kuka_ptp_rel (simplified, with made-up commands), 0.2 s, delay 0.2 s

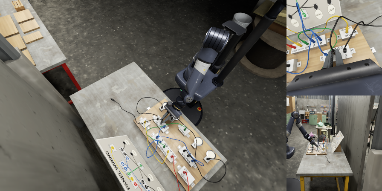R joints -26 34 115 -121 21 141, 508 146 89, 70 1 -71, 1 -100 0, 11. Torso joints 530. Base. Camera 841 326 1008, -32 -39 -87, -80 60 3

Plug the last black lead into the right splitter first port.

PTP_REL {A1 0.08, A2 0.30, A3 0.05, A4 -0.83, A5 0.17, A6 0.82}
GRIP(0.5)
